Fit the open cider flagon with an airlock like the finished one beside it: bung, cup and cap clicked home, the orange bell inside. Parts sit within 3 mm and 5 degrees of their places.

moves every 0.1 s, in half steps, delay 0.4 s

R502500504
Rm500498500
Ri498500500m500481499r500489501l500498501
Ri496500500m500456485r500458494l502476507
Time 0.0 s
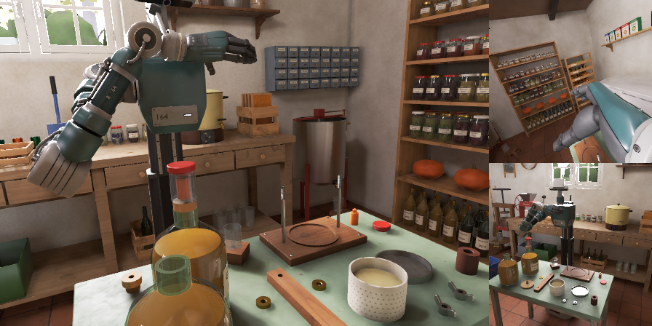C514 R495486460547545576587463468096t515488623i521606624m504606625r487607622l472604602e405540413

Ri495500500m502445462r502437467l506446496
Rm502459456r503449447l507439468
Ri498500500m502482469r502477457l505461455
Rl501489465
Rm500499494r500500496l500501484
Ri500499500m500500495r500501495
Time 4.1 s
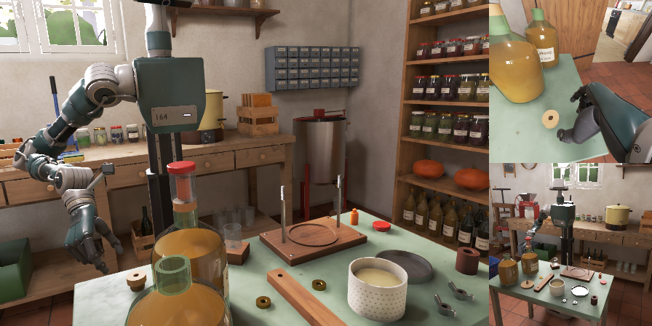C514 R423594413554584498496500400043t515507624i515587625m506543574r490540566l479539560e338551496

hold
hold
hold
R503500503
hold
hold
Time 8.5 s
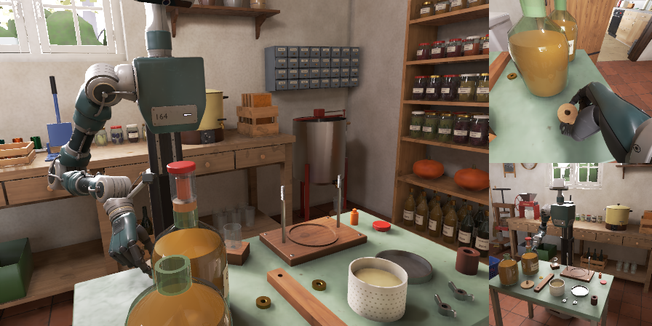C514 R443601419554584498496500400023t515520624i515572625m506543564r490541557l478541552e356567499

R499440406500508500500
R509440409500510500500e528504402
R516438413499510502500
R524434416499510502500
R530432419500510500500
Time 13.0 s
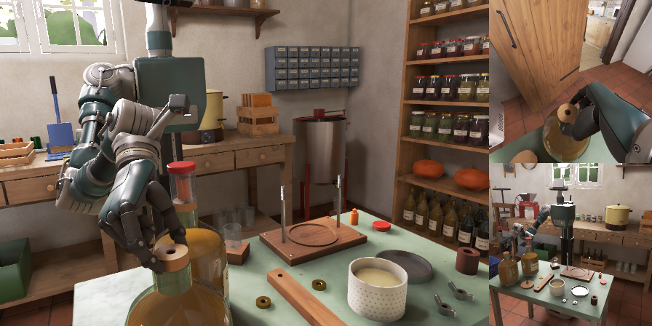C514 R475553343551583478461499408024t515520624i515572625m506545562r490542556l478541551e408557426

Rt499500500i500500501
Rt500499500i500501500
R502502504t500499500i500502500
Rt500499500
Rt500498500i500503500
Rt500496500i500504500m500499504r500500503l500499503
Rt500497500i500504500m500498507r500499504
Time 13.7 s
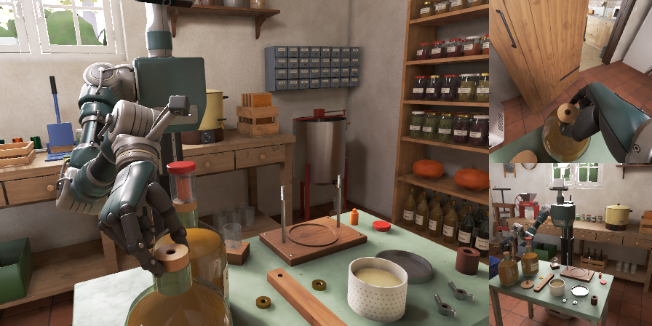C514 R475554343551583478461499408027t515518624i515574625m506545562r490542556l478541551e408557426

Rm500499508r500498508l501498506
Rm500499507l501499504
R502492501m500500505l500500503
R502482501r500500502l500500502
R502474501r500500502
R502470501m500500501
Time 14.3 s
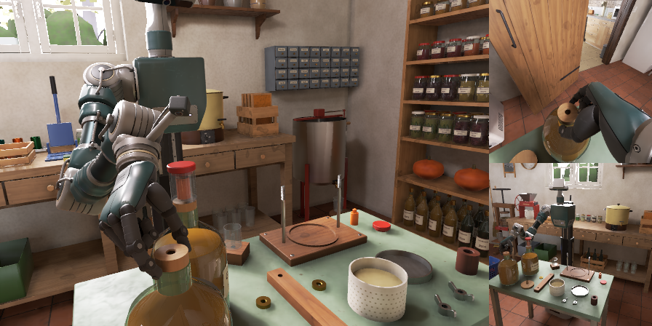C514 R475554343551583478461499408032t515514624i514579625m506543571r490540563l478539556e408557426

R502472501t500505500i501495500l501500502
R503482503
R502492504t500505500i500495500
R500494503t500504500i500496500
Rt500504500i500496500
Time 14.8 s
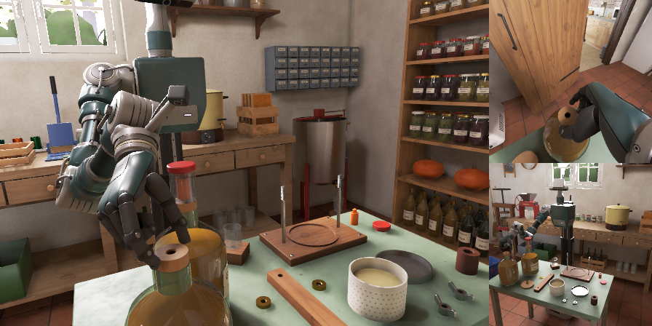C514 R476548343551583478461499408032t515514624i515579625m506543574r490540566l478539558e409554424

Rt500504500i500496500
Rt500504500i500496500
R500502503t500504500i500496500
R500504503t500504500i500496500
R502504504t500504500i500496500
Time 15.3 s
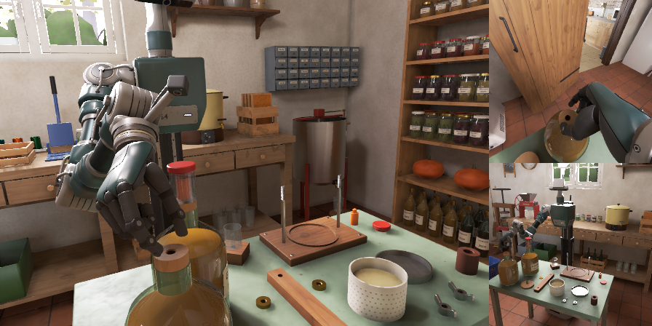C514 R476546343551583478461499408021t515521624i515571625m506543574r490540566l479539560e409554424

R503504503t500504500i500496500
R503504503t500504500i500495500
R500508503t500504500i500495500e491500498
R499516504t499504500i500495500
R497522503t499504500i500495500
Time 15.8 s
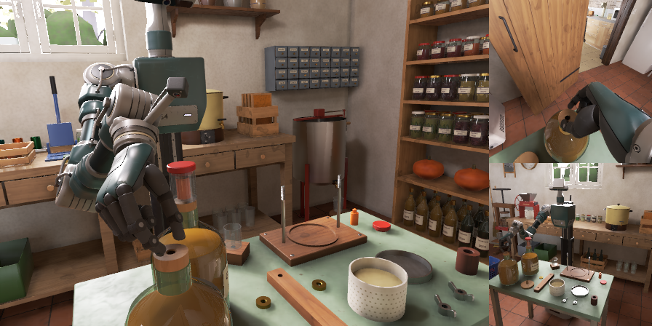C514 R476547343551583478461499408012t516528624i516565625m506543574r490540566l479539560e409554424

R499530502t498505500i500495500
R499538502t498506500i501494500
R500544500t497507499i500493499
R500546500t496508499i500491499
Rt496509499
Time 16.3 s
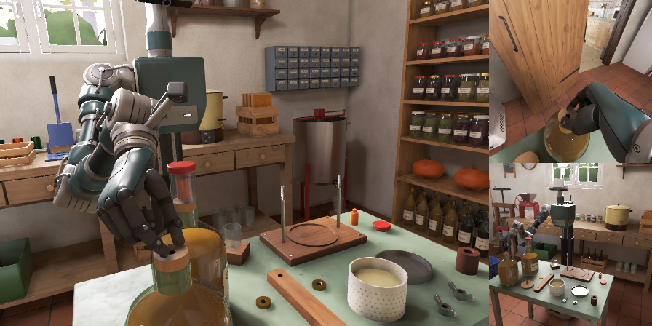C514 R475549343552583477462498408006t518531625i516560626m506543574r490540566l479539560e408555425

hold
Rt495509499
Rt497515495i502483494m500500499r500500499l500500499
R503536503t498525489i504472488m500500497r500500497l500500497
R505522504t500531484i506464481
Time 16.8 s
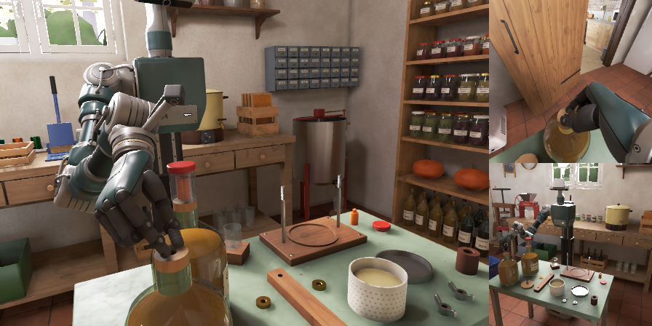C514 R475549343553582476462497408000t520535626i517557627m506543574r490540566l479539560e407556425

R507500508t502527486i506467482m500500497r500500497l501500497
R507474508m500500497r500500497l501501498
R507448508m500500497r500500497l501501498
R502428507m500500497r500500497l500500498
R502434504m500500497r500501497l500500498
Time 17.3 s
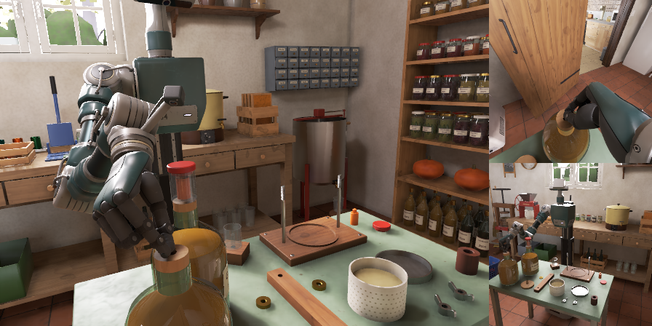C514 R474549342551582476461498408000t517544623i517553626m506543571r490540564l479539557e408555425

R503446503t502523488i506471485m500500497l500500498
R502462501t501515492i504480491m500500497r500501497l500501498
R500474503t499505497i502489496m500500497l500501498e500482487
R500484503t499499499i501497499m500500497r500501497l500501498
Rt499499499m500501499r500502499
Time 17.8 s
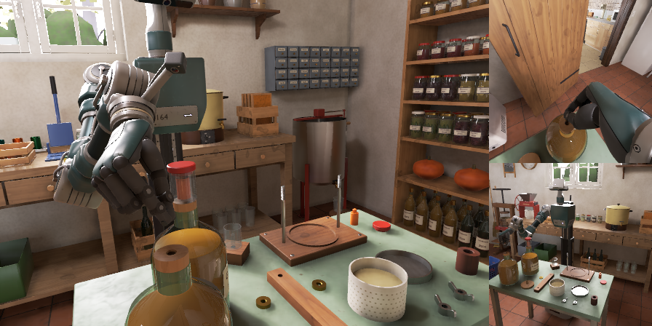C514 R476535343551583478461499408000t517544623i516552626m506543566r490541559l479540553e412548419

R502498504i501498499m500501502r500501501l501500501
Rm500501503r500500503l501499502
Rm500500503l501499503
Rm500500503r500500502
Ri500497499
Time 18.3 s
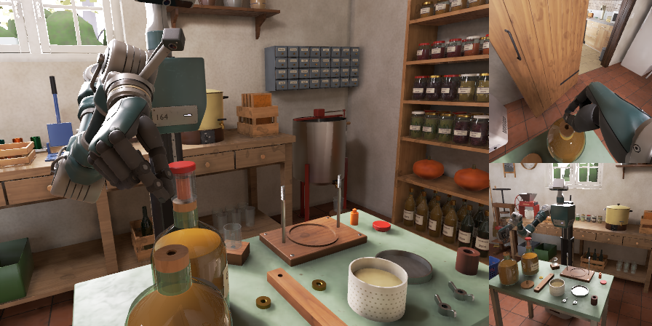C514 R475531343551583478461499408000t516540623i517552626m506544564r490542556l478541551e412546418

Rt499497501i499502501m500499508r500499507l500499506 B499502500
B496510498
Rr500499505l500499504 B491521496
Rt499500501i500499500 B486533494
Rt500501500 B482542494
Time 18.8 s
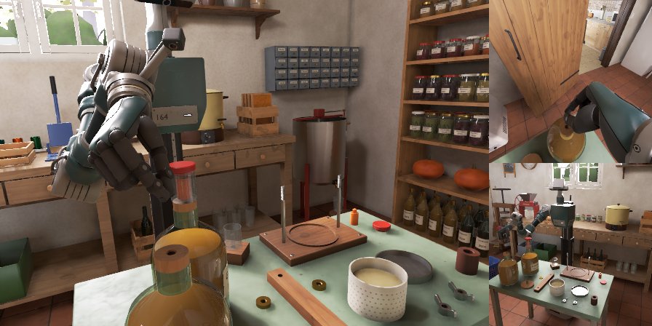C514 R476531343551583478461499408000t516539623i517553626m506544569r490541561l479540555e412546418

Rt500502500i500498499 B478550492
R502498501t500503500 B476556491
Ri500499500 B475559490
Rt500503500 B475561490
Rt500502500 B475560490
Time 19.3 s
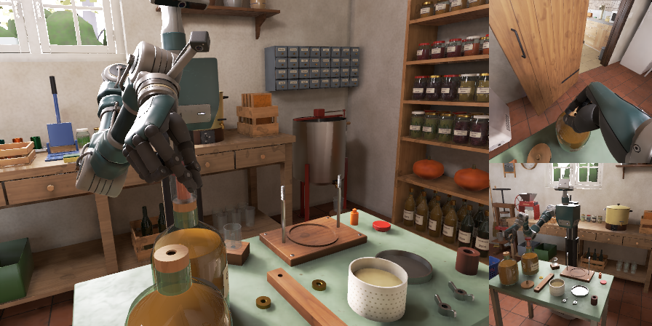C514 R487531356550583477460499409000t515538624i517552626m506543574r490540566l479539559e425546432

Rt501512496i502486495m500500498r500500499l500500499 B476558490
Rt503523490i505475488m500500497r500500497l501500497 B477553491
Rt503525489i505473487m500500497 B480546492
R499500502t502516493i503483492m500500497r500500497l501501497 B484538493
Rt502506497i502493497m500500497r500500497l501500497 B488528495
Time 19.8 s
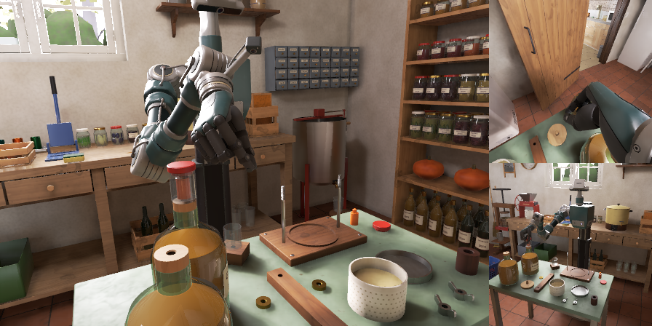C514 R507531377549583475456499410000t515541624i517552626m506543574r490540566l479539559e447546455

Rt501502499i500498499m500500497l500500498 B492518497
Rt501502499i500498499m500500497r500500497l500500498
Rt501502499m500500497r499501498l500501499
Rm500501499
Rr499501500
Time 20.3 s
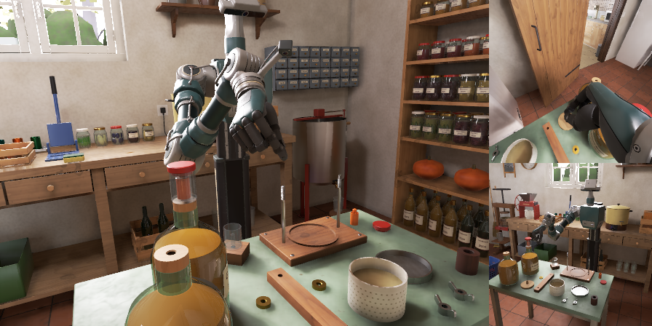C514 R519531390549583474454499411000t514541624i518551625m506543569r491540561l479539555e461546469

Rr500501501l500500501
Rm500500501
hold
hold
hold
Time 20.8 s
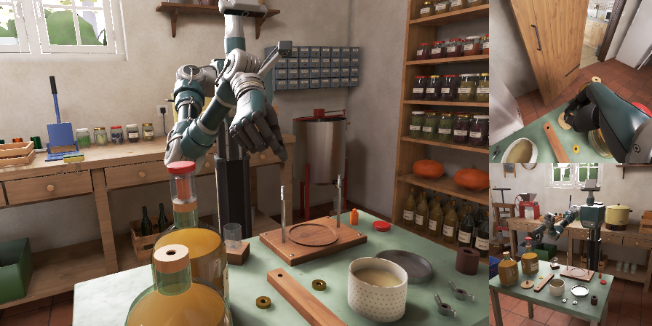C514 R518531389549583474454499411000t515540623i518551625m506544567r490541560l479540554e461546469

R496510517t500499500i500501501m500500501r500500501l500500501
R489522531499502502500t500485502i498516503m500500503r500500502l500500502
R482540548498504503500t500470501i498531502m500500505r500499505l500499504
R478552560496504502500t500468500i498533499m500500505
R474566570496506502500t500479499m500500502r500499503l501499503
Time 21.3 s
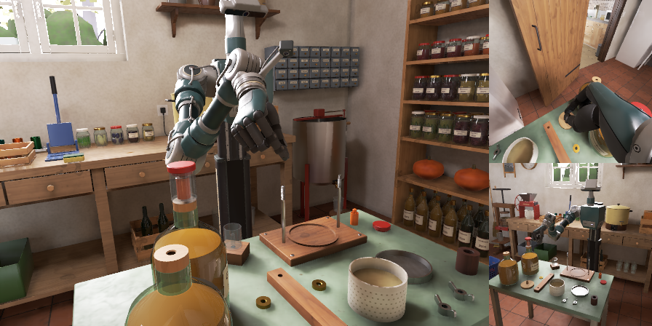C514 R518532390549583474454499411000t515540623i518552626m506544568r490541560l478540555e460547470

R469572573496506502500i499509498m500500502
R468574575496506502500r500500501e445554569
R465574576
R463572576499502502500t500501500
R460568577500502500500
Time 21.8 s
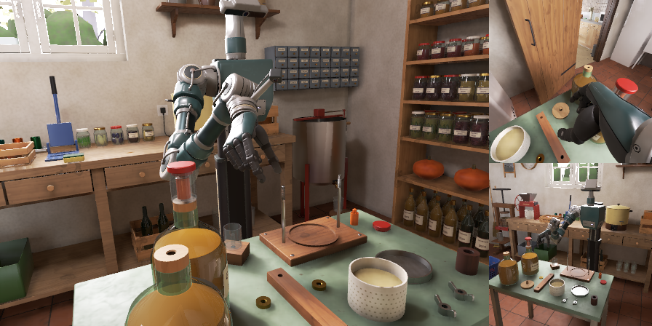C514 R510549408545583468450495414045t515506624i515587626m506544574r490540566l479539559e451561483

R457564577499500497500i500499499
R453562579e421514594
R449558579502496497500
R447554578505494496500
R448550573506492495500
